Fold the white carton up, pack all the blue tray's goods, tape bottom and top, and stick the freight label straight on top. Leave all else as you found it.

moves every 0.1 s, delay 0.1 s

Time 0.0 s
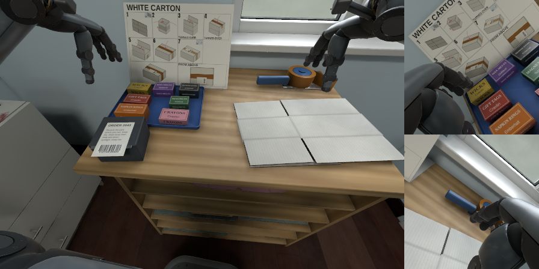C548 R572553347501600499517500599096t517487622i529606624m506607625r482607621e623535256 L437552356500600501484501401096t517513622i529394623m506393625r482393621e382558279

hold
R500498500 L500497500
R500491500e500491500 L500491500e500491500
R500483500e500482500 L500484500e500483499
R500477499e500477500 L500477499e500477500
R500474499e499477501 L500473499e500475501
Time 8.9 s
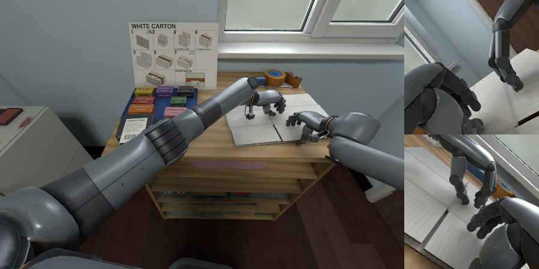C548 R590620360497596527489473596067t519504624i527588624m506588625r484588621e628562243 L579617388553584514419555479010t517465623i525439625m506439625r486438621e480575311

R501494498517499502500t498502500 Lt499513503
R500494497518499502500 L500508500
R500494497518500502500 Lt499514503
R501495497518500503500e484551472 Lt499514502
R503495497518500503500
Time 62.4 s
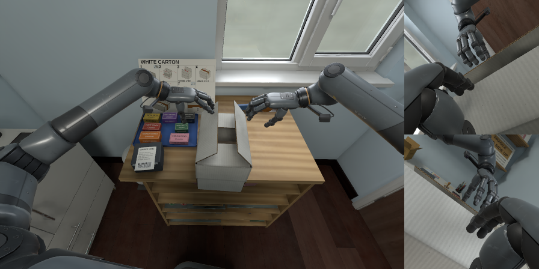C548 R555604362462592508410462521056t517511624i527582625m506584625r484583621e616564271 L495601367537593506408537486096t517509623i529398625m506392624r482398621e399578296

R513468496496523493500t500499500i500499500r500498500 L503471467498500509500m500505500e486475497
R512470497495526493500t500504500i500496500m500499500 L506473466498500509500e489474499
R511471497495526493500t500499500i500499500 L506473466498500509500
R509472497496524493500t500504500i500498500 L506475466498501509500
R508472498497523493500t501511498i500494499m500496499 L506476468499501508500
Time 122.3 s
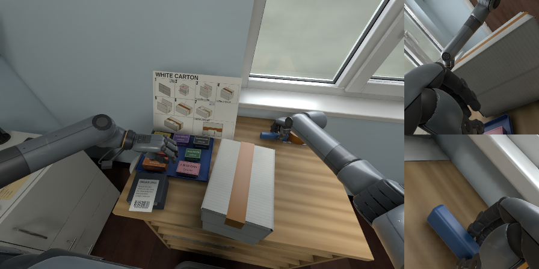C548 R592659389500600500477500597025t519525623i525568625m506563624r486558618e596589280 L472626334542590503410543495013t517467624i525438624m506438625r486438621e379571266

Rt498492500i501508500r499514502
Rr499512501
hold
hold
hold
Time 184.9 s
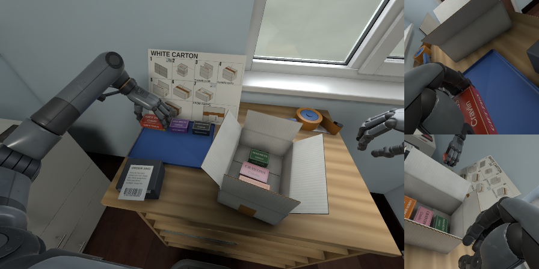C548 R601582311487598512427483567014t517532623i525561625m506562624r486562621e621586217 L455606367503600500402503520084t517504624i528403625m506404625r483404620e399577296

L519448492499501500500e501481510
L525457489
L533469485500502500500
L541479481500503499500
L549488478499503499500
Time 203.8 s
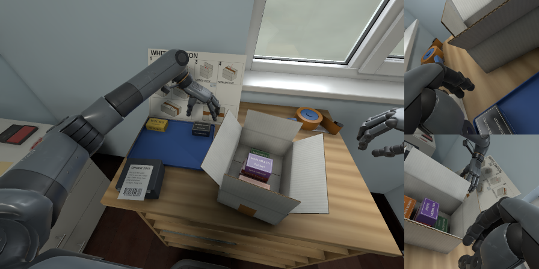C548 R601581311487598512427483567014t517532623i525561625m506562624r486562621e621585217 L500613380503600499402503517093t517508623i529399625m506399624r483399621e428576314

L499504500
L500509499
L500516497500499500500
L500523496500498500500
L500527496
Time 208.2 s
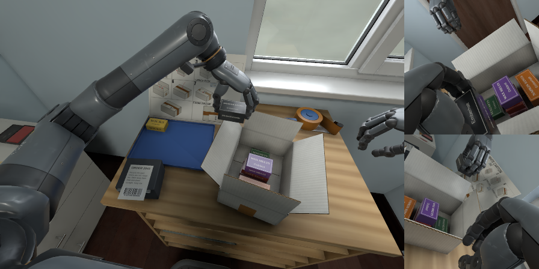C548 R601581311487598512427483567014t517532623i525561625m506562624r486562621e621585217 L525580340503600499404503528070t517496624i528409625m506409624r483409621e428569316

L526500445500506500500
L524504449499506500500
L522510455499505500500
L518518463500504500500
L513525472500503499500
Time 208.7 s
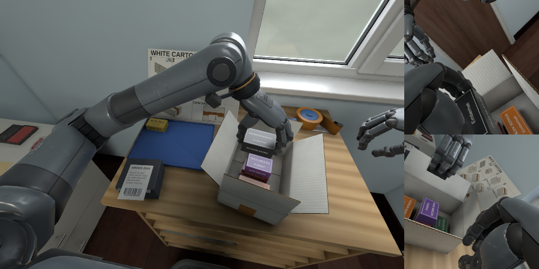C548 R601581311487598512427483567014t517532623i525561625m506562624r486562621e621585217 L538585314502600499407502537070t517496624i528409625m506409624r483409621e434573317

L508535482500502499500
L504543490
L501547496
L500548498
L500542499
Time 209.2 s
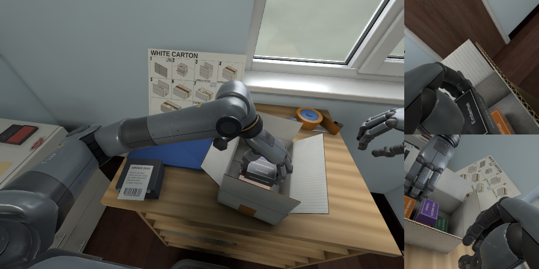C548 R601581311487598512427483567014t517532623i525561625m506562624r486562621e621585217 L540608309503600499408503538070t517496624i528409625m506409624r483409621e432584312

L500534500
L499525500
L499517500
L500510500
L500505500
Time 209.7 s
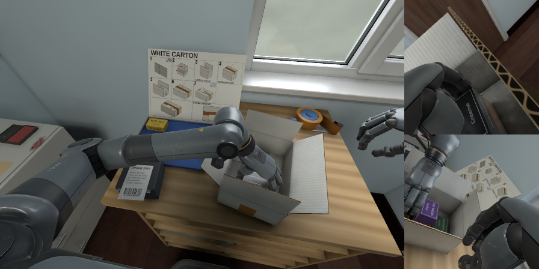C548 R601581311487598512427483567014t517532623i525561625m506562624r486562621e621585217 L540621309503600499408503538070t517496624i528409625m506409624r483409621e431589309

L500502500
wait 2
L499500500t502479499i499511500m500507499r500503500
Lt501493500i500504500m500502500r500501500
Lt500501500i500499500m500499500r500499500
Li500499500m500498500r500498500
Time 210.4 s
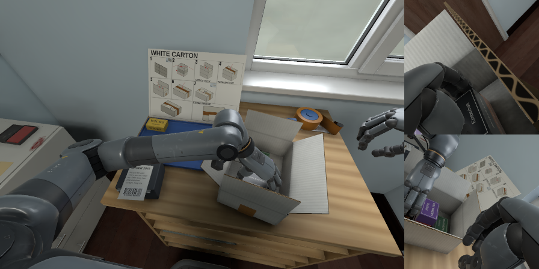C548 R601581311487598512427483567014t517532623i525561625m506562624r486562621e621585217 L540622309503600499408503538074t517498624i528408625m506408624r483408621e431589308

Lt500501500i500498500m500498500r500498500
Lt500501500i500498500m500497500r500497500
Lt500506500i501494500m500495500r499494500
Lt500508500i501493500m500493500r499493500
Lt500506500i500496500m500495500
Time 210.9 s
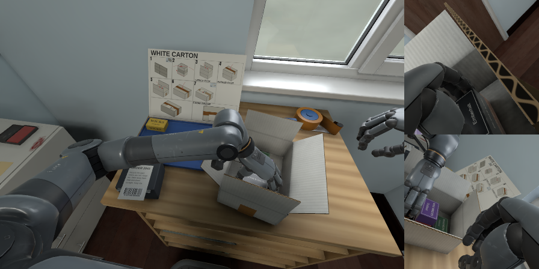C548 R601581311487598512427483567014t517532623i525561625m506562624r486562621e621585217 L540621309503600499408503538088t517506624i528401625m506401625r483401621e431589308

Li500499500
L500498500
L500492500
L500482500
L500467500
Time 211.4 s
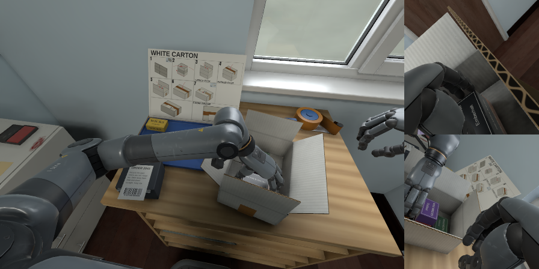C548 R601581311487598512427483567014t517532623i525561625m506562624r486562621e621585217 L540618309503600499408503538090t517507624i528401625m506400625r483400621e431588309

L500453500
L499445501
L497443503t500502500i500497500m500497500r500497500
L490450509t500505499i501494499m500494500r499494500
L482460517499499500500
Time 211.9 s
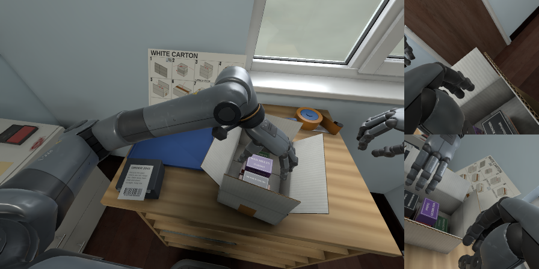C548 R601582311487598512427482567014t517532623i525561625m506562624r486562621e621585217 L537588312503600499408503538096t517510623i529396624m506396625r482395621e433577315

L472474527499498500500
L463487535499498500500
L456494541500497501500
L454497544500497501500
L454499544500497500500
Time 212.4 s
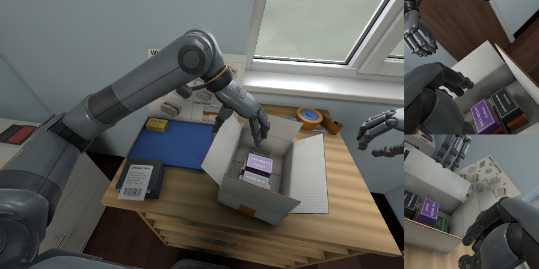C548 R601581311487598512427483567014t517532623i525561625m506562624r486562621e622585217 L518582330503600499406503534096t517512622i529395624m506394625r482394621e420573312

L454500543500497500500
L454499543500496501500
L453499544500496501500e484489494
L454498544500497501500
L454498544500497501500
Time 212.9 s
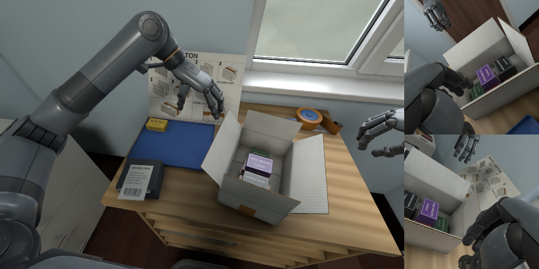C548 R601582311487598512427483567014t517532623i525561625m506562624r486562621e621586217 L493581354503600499404504528096t517512622i529395624m506394625r482394621e410570308

L454499544500497500500
L454500543501497500500
L457505539501497501500
L460511536501497501500
L465520530
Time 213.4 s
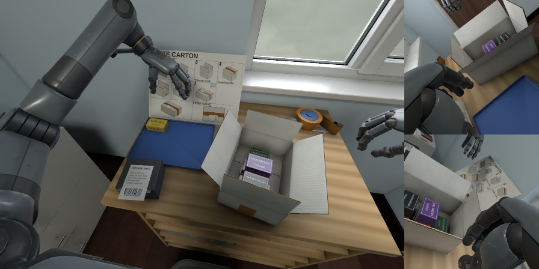C548 R601582311487598512427483567014t517532623i525561625m506562624r486562621e621586217 L467584377504600499403504522096t517512622i529395624m506394625r482394621e411566309

L469528523500498501500
L474538517
L477544512
L480547509
L482544507e501509498
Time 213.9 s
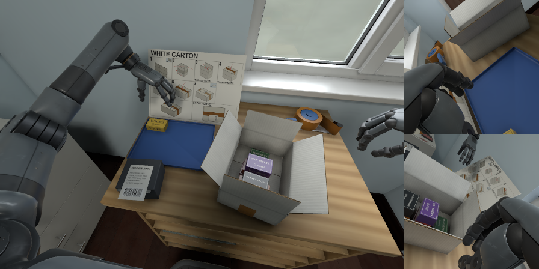C548 R601582311487598512427483567014t517532623i525561625m506562624r486562621e621585217 L454604385503600498402504521096t517512622i529395624m506394625r482394621e412570309

L486534505
L491520504
L497509502
hold
hold
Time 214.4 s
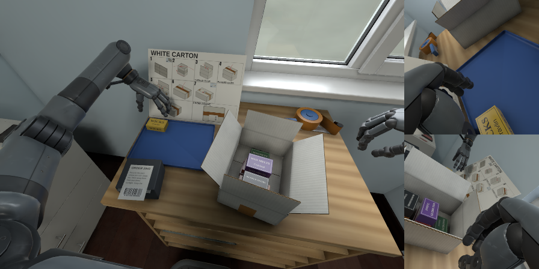C548 R601582311487598512427483567014t517532623i525561625m506562624r486562621e621585217 L450614386503600499402504521096t517512622i529395624m506394625r482394621e413572309

hold
L499504499
L500509499
L500517499
L500523498500499500500
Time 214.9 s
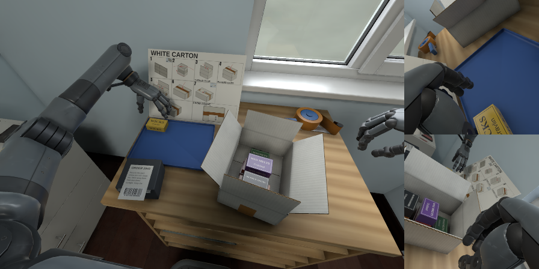C548 R601582311487598512427483567014t517532623i525561625m506562624r486562621e621585217 L450618386503600499402503521096t517512622i529395624m506394625r482394621e414573309

L500527498
L500526498
L500523498
L500517500
L500512500
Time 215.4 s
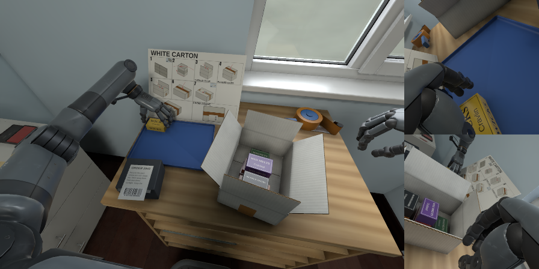C548 R601582311487598512427483567014t517532623i525561625m506562624r486562621e621585217 L450631385503600499402503520096t517512622i529395624m506394625r482394621e415578308

L500507500
hold
hold
Lt500499500i500502501m500503500r500503500
Lt500494501i499508501m500508500r501509500
Lt500491501i499511501m500512500r501512500
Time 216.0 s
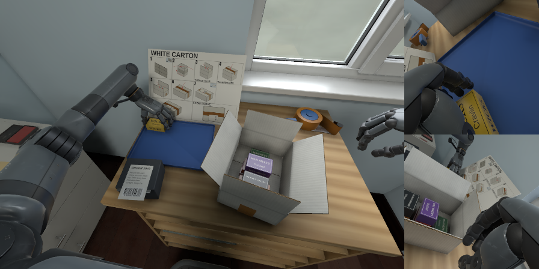C548 R601582311487598512427483567014t517532623i525561625m506562624r486562621e621585217 L450633386503600499402503520092t517509623i528401625m506400625r483400621e416579308

L500501499t500486501i499512500m500512500r501512500
Lt500485501i499510500m500512500r501512500
L500501500t500497501i500498500r501506500
Lt500489502i500504501m500502500r500502500
Lt500477502i499510501m500504500r500503500
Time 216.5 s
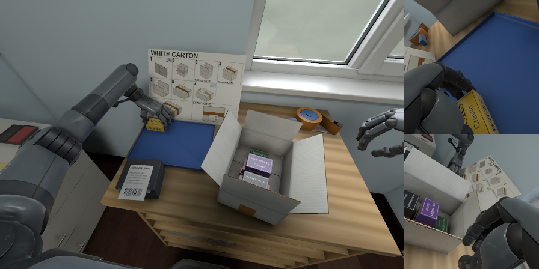C548 R601582311487598512427483567014t517532623i525561625m506562624r486562621e621585217 L450633386503600499402503520082t517505623i528406625m506408625r483408621e416579308

Lt500467500i499515500m500506499r500504500
Lt500469500m500508500
hold
Lt501471500
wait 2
L500495500
L500487500
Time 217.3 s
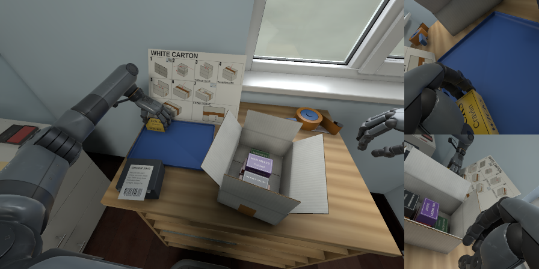C548 R601582311487598512427483567014t517532623i525561625m506562624r486562621e621585217 L450632385503600499402503520078t516502624i528407625m506407625r483407621e415579308

L502475499
L504463498
L507452497e490484500
L509444496e491481502
L511441496e494479503
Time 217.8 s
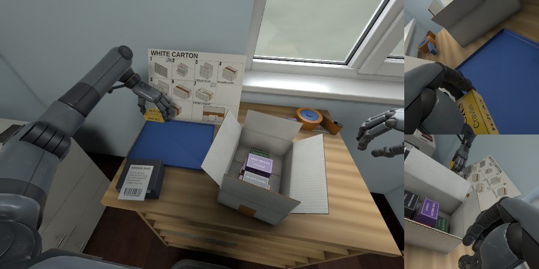C548 R601582311487598512427483567014t517532623i525561625m506562624r486562621e621585217 L453610384503600499402503520078t516502624i528407625m506407625r483407621e411572308

L513442495
L517449493
L522456491500501500500
L530466487
L537475484500502499500
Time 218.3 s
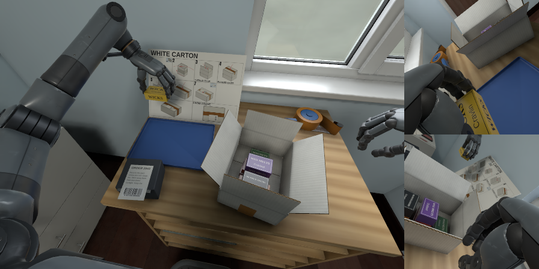C548 R601582311487598512427483567014t517532623i525561625m506562624r486562621e621585217 L466583379503600500402503521078t516502624i528407625m506407625r483407621e411564310

L545486481500503499500
L551493478501503500500
L554498476501503500500
L554500476500503499500e514505506
L555500476500504499500e517503507
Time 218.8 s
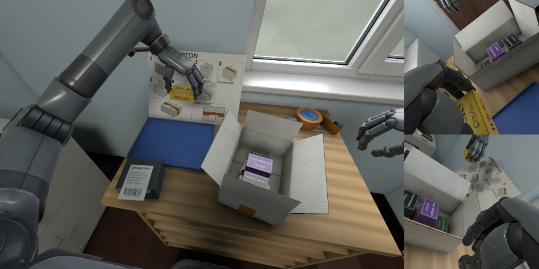C548 R601582311487598512427483567014t517532623i525561625m506562624r486562621e621585217 L491581368503600501404503526078t516502624i528407625m506407625r483407621e417567313

L556500476501504499500
L556500476501503499500
L555500475501503499500
L555500475501503499500
L555500476501503499500
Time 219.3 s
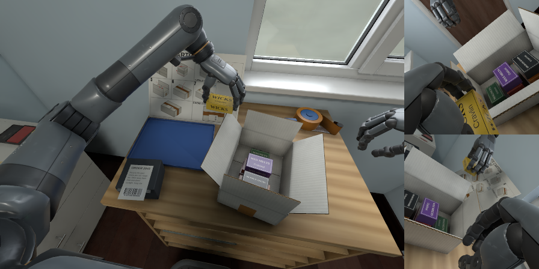C548 R601582311487598512427483567014t517532623i525561625m506562624r486562621e621585217 L522581355504600502405503532078t516502624i528407625m506407625r483407621e431568318

L554501477501503499500
L552503477501503499500
L545509479501503499500
L537516483t501472500r500506501
L528525488501501499500e517506499
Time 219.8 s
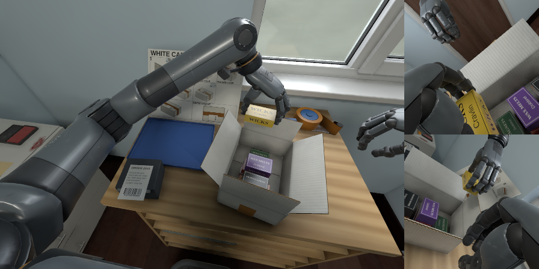C548 R601582311487598512427483567014t517532623i525561625m506562624r486562621e621585217 L549586343505600503407503538078t516502624i528408625m506407625r483407621e448569320

L520532491501502499500
L511540495r500505500
L504546498500500500500
L500549499
L500547499
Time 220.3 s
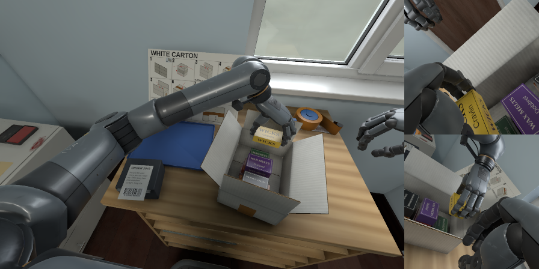C548 R601582311487598512427483567014t517532623i525561625m506562624r486562621e621585217 L554607341504600503408503539078t516502624i528408625m506407625r483407621e451578316

L500540500
L500532500
L499524500
L499516500
L499510500
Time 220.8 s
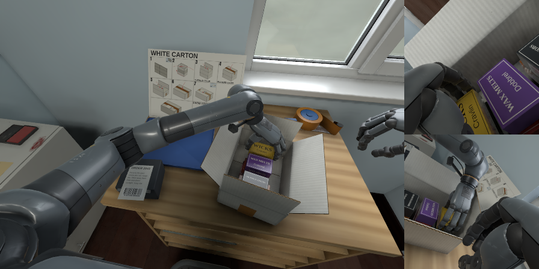C548 R601582311487598512427483567014t517532623i525561625m506562624r486562621e621585217 L554623341505600503408503539078t516502624i528408625m506407625r483407621e451584313

L500506499
hold
hold
hold
Lt501479501i499511501m500506500r500504500
Lt500493501i500504501m500502500r500501500
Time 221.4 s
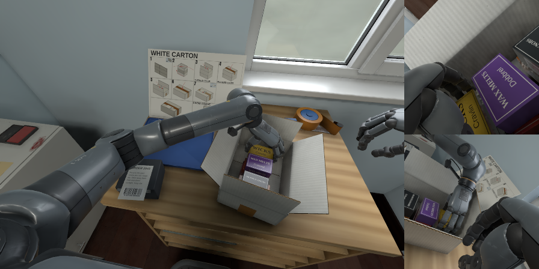C548 R601582311487598512427483567014t517532623i525561625m506562624r486562621e621585217 L554625341505600503408503539078t516502624i528407625m506407625r483407621e451585313

Lt500501500i500499500m500499500r500499500
Lt500501500i500499500m500499500r500499500
Lt500501500i500498500m500498500r500498500
Lt500501500i500498500m500498500r500498500
Lt500504500i501494500m500493500r499493500
Lt501507499i501492500m500491500r499491500
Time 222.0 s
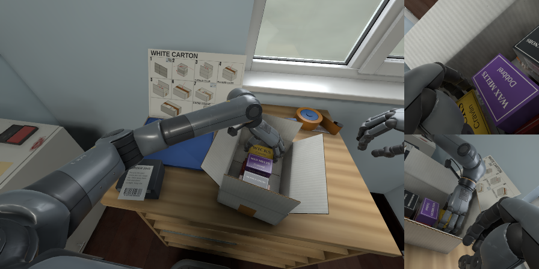C548 R601582311487598512427483567014t517532623i525561625m506562624r486562621e621585217 L554625341505600503408503539086t516506623i528404625m506404625r483404621e451585313

Lt501505499
Lt501501500
L500499500
L500494500
L500486500
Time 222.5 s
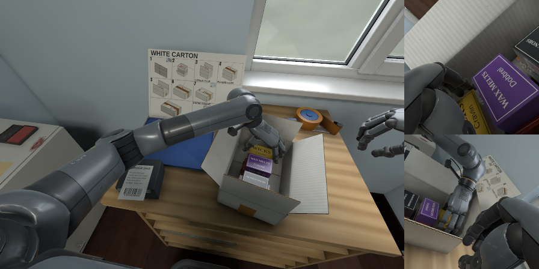C548 R601582311487598512427483567014t517532623i525561625m506562624r486562621e621585217 L554625341505600503408503539096t517511623i529398625m506395625r482396621e451585313

L500473500
L500461500
L500451500e500477510
L499446500
L499447498500498500500
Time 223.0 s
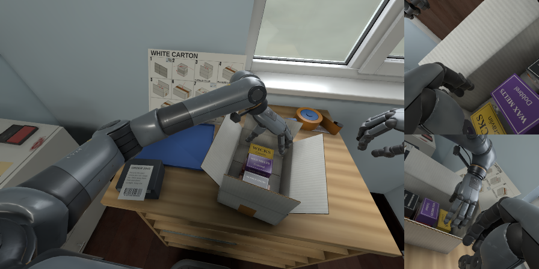C548 R601582311487598512427483567014t517532623i525561625m506562624r486562621e621585217 L554605341505600504408503539096t517510623i529398625m506395625r482396621e451575317

L498452494499496499500t500502499i500496499m500498500r500498500
L494459488498492498500t500508496i501490495m500492497r499492497
L491468483498488497500t500513494i501489495m500487494r499489495
L488477477498483497500t500513494i501487493m500488493r499491495
L486485471497480496500i501491494m500492494r499492495
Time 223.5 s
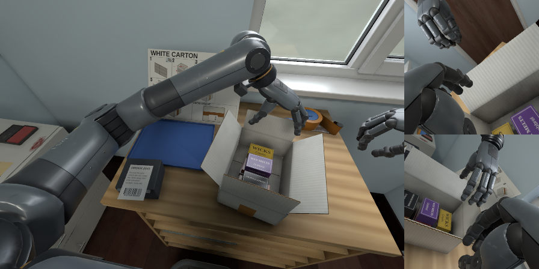C548 R601582311487598512427483567014t517532623i525561625m506562624r486562621e621585217 L551583335508600503403507524096t517520618i530388620m506386621r481387617e444571319

L486489468497479495500m500496497
L487492470497480495500
L491495478497485497500
L494498486498490498500
L498499494
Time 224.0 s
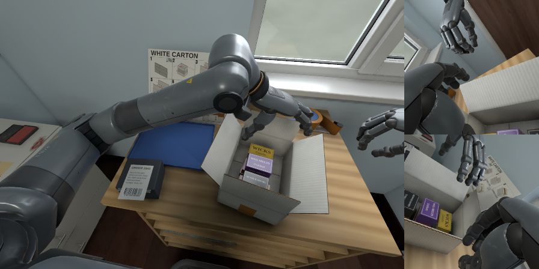C548 R601581311487598512427483567014t517532623i525561625m506562624r486562621e622585218 L545578320515599502402516490096t517526616i531381615m506380617r481381613e434576316

hold
L500500500
hold
hold
hold
B496500495
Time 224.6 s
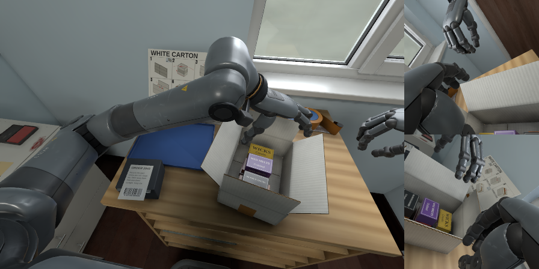C548 R601582311487598512427483567014t517532623i525561625m506562624r486562621e621585217 L545578319516599502402516488096t517526616i531381615m506380617r481381613e433576316

B485500481
B470501462
R501498493 L501498493 B458502444
B452503437
R501498494 B453503440
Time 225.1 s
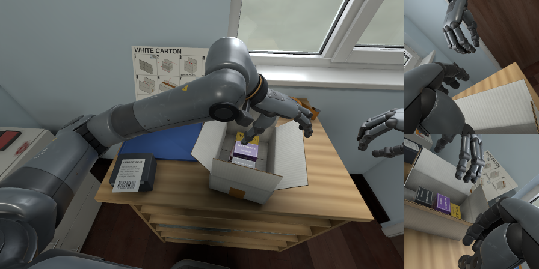C548 R601582311487598512427482567014t517532623i525561625m506562624r486562621e621586224 L545578319516599502402516488096t517526616i531381615m506380617r481381613e431576318

B462502452
B476501470
R497502508 L497502508
R498502508
hold
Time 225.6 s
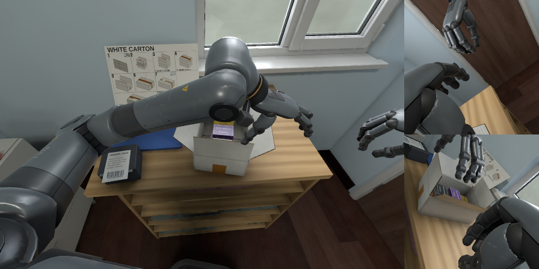C548 R601582311487598512427482567014t517532623i525561625m506562624r486562621e621586217 L545578319516599502402516488096t517526616i531381615m506380617r481381613e434576316

hold
hold
hold
hold
hold
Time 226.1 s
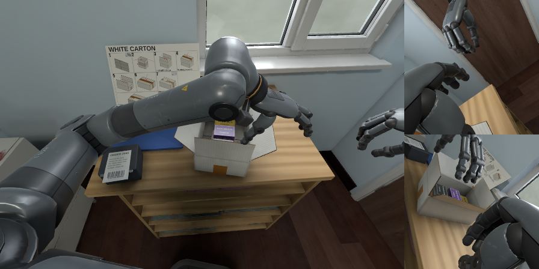C548 R601582311487598512427483567014t517532623i525561625m506562624r486562621e621585217 L545578319516599502402516488096t517526616i531381615m506380617r481381613e433576316

R495500507 L498501502500499500500t500504498i500496497m500496497r500496497
R489500515499501500500 L496501501500498500500t500510491i501491492m500491492r499490492
R481500527499503499500 L493501503500496500500t500510491i501490492m500490492r499490492
R473501539499504498500 L491502506500494500500i501493494m500493494r499493494
R467501547498504498500 L489504508500492500500
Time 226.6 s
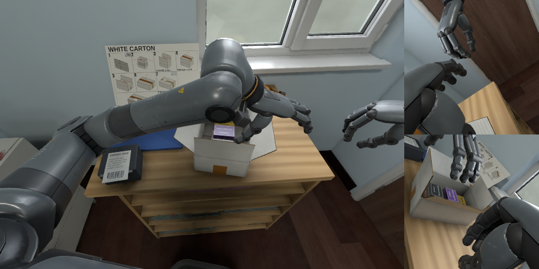C548 R592582325490599510430486570014t517532623i525561625m506562624r486562621e624580226 L542579321516599503403516481096t517536607i532371607m506370608r480370605e431577315

R465501550498505499500 L488504508500492500500
R465500551499505499500e498489550 L488504508500492500500
R465500550499505499500 L489503507500492500500
R465500550499505499500 L489504507500492500500
R465501550499505499500 L489504507500492500500
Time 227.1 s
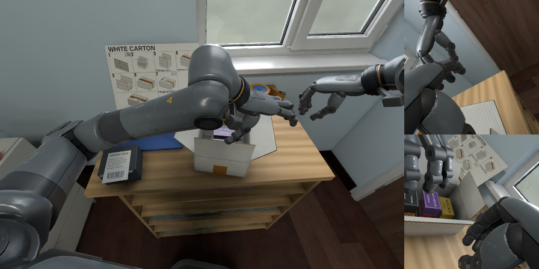C548 R575583350493600506435491576014t517532623i525561625m506562624r486562621e622574253 L536581325515599505407516467096t517537606i532370606m506369608r480370604e425578312

R464501551499505498500 L489504507500493500500
R464500551499505498500 L488504507500493501500
R464500551500505499500 L488503507500492501500
R464501550500505499500 L489503507500492500500
R464501550499504498500 L489504507500492500500
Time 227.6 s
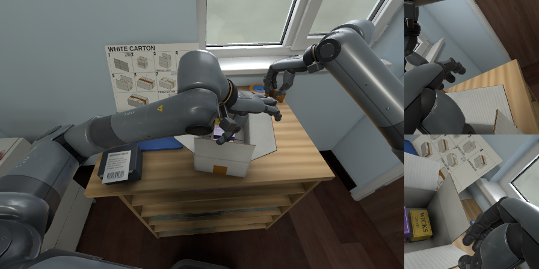C548 R556584377496600503442496581014t517532623i525561625m506562624r486562621e606570281 L530583329514599507413516454096t517537606i532370606m506369608r480370604e420580310

R464501550499504498500 L489504507500492500500
R465501548499505499500 L489504506500493500500
R468501544499504499500 L490503506500493500500
R476500533500503499500 L493502504500495500500
R485500520501502499500 L496501502500497500500
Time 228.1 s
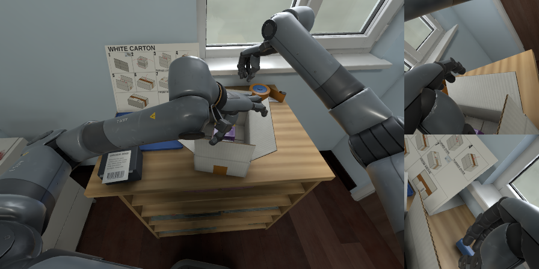C548 R539584401500600499448501585014t517532623i525561625m506562624r486562621e581560299 L524585333513599509420516443096t517537606i532370606m506369608r480370604e417581307

R494500509 L499501501
L500500500
hold
hold
L500500500
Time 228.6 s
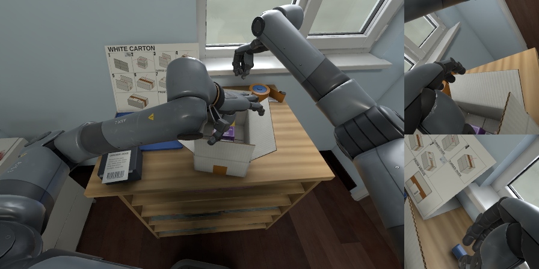C548 R538584403500600500448500586014t517532623i525561625m506562624r486562621e578559301 L524585333513599509420516442096t517537606i532370606m506369608r480370604e416581307

hold
R499500500
R498500500
hold
hold
R500499500
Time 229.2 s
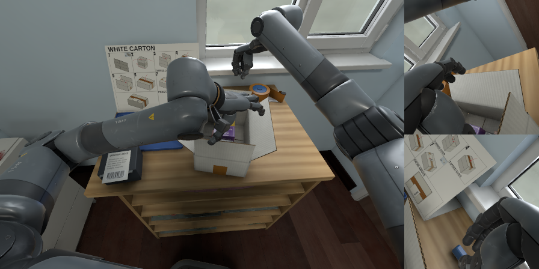C548 R538584403500600500448500586014t517532623i525561625m506562624r486562621e578559301 L524585333513599509420516442096t517537606i532370606m506369608r480370604e416581307

hold
R500503500 L500502499
R500508500 L500507499
R499517500 L499515500
R499527499 L499523501500499500500
R499530496 L499525504500497500500
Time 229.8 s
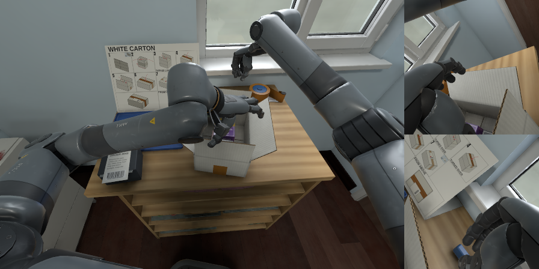C548 R537589403500600500448500586014t517532623i525561625m506562624r486562621e578563300 L524589333513599509420516442096t517537606i532370606m506369608r480369604e415584305

R499523492 L499520510501495500500
R498514487 L498512517501492500500
R497504482 L497502524501489499500
R497499479 L496498528501486499500
R497500478 L495499530502484499500
